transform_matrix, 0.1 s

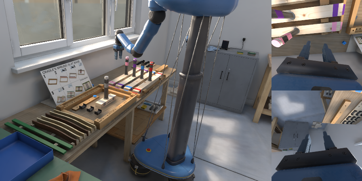R 386 -473 362, 44 -38 -81, 65 76 0, 44. L 599 223 246, 3 0 -100, -24 97 -1, 42. Base. Camera -1101 1129 790, 76 -51 -41, -53 -85 7
right matrix: -0.618 0.651 0.441 0.386 0.530 0.759 -0.378 -0.473 -0.581 0.001 -0.814 0.362; gripper: 0.044
left matrix: -0.971 -0.237 0.029 0.599 -0.238 0.971 -0.003 0.223 -0.027 -0.010 -1.000 0.246; gripper: 0.042
base: 0.000 0.000 0.000

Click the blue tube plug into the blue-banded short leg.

right matrix: -0.618 0.651 0.441 0.386 0.530 0.759 -0.378 -0.473 -0.581 0.000 -0.814 0.362
left matrix: -0.928 -0.370 0.029 0.599 -0.370 0.929 0.001 0.255 -0.027 -0.010 -1.000 0.240
